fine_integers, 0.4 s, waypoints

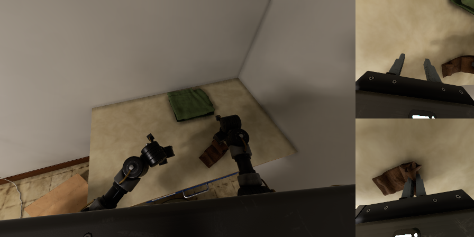R 470 -286 867, 5 -5 -100, 46 -88 7, 8. L 404 31 911, 34 -16 -93, 14 -97 22, 51. Base. Head -5 55. Camera 122 -6 1629, 57 -5 -82, -9 -100 0
47015,-28564,86742,29852,7372,615,781,40381,3105,91089,28987,2521,4852,5051,0,0,0,-892,9608

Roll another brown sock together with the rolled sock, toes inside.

45423,-26317,87655,26786,8163,2370,493,40368,3098,91093,28989,2522,4858,5051,-1,0,4,-898,9606
